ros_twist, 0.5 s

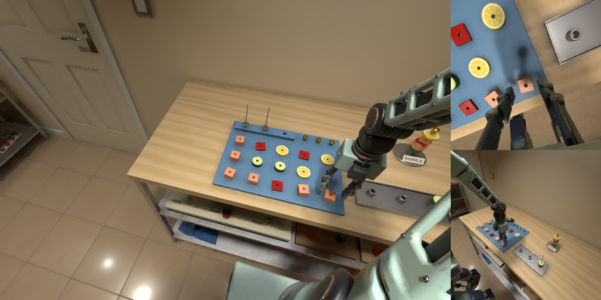R 393 -72 75, 0 0 -100, -14 -99 0, 50. Base. Camera -7 156 659, 60 18 -78, 28 -96 0

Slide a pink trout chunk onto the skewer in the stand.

twist: {linear: {x: 0.000, y: 0.001, z: -0.040}, angular: {x: 0.00, y: 0.00, z: 0.00}}
gripper: {position: 0.045}
cmd_vel: {linear: {x: 0.000, y: 0.000}, angular: {z: 0.000}}
